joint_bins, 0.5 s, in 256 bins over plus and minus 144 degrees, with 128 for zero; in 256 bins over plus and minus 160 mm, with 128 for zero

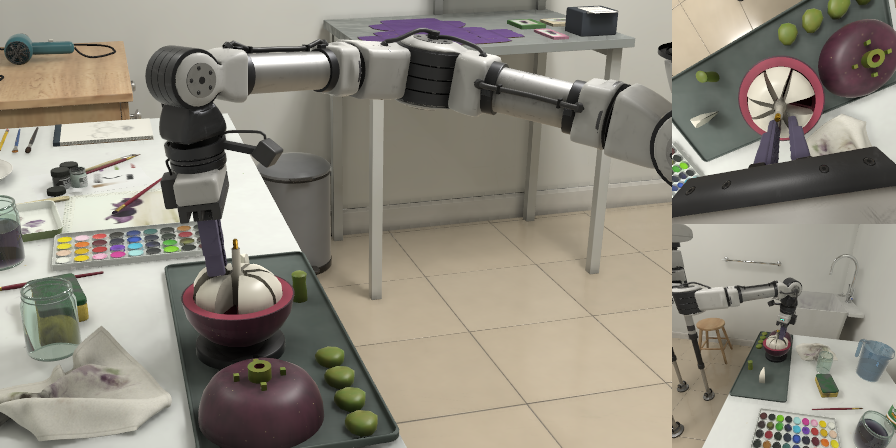R joints 37 97 -85 77 99 -101 -139, 817 22 122, -10 -1 -99, -1 100 0, 14. Torso joints 525. Camera 694 1032 568, -2 -93 -37, -100 2 -1

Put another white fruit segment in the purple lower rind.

128 129 127 128 129 129 128 67 127
